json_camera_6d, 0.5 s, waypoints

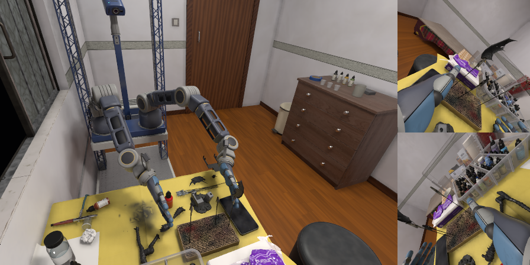R -64 211 696, 99 13 7, -8 87 -49, 24, tips 47 87 62, 22 118 84, 4 129 86, -15 122 82. L 63 197 739, -70 42 -58, -67 -65 35, 23, tips 46 -87 62, 22 -118 85, 3 -129 86, -15 -121 82. Camera 1393, 4 -85 -52
{"right": {"position": [-0.064, 0.211, 0.696], "rotation": [0.125, -0.475, -0.871, -0.077, 0.871, -0.486], "gripper": 0.024, "thumb": [0.047, 0.087, 0.062], "index": [0.022, 0.118, 0.084], "middle": [0.004, 0.129, 0.086], "ring": [-0.015, 0.122, 0.082]}, "left": {"position": [0.063, 0.197, 0.739], "rotation": [0.233, -0.632, -0.740, -0.671, -0.655, 0.348], "gripper": 0.023, "thumb": [0.046, -0.087, 0.062], "index": [0.022, -0.118, 0.085], "middle": [0.003, -0.129, 0.086], "ring": [-0.015, -0.121, 0.082]}}

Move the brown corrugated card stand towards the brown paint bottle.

{"right": {"position": [-0.044, 0.263, 0.694], "rotation": [0.155, -0.397, -0.905, -0.098, 0.905, -0.414], "gripper": 0.024, "thumb": [0.046, 0.087, 0.062], "index": [0.022, 0.120, 0.081], "middle": [0.004, 0.128, 0.086], "ring": [-0.015, 0.121, 0.082]}, "left": {"position": [0.064, 0.251, 0.735], "rotation": [0.236, -0.632, -0.739, -0.676, -0.653, 0.342], "gripper": 0.023, "thumb": [0.046, -0.087, 0.062], "index": [0.023, -0.120, 0.081], "middle": [0.004, -0.128, 0.087], "ring": [-0.015, -0.121, 0.082]}}
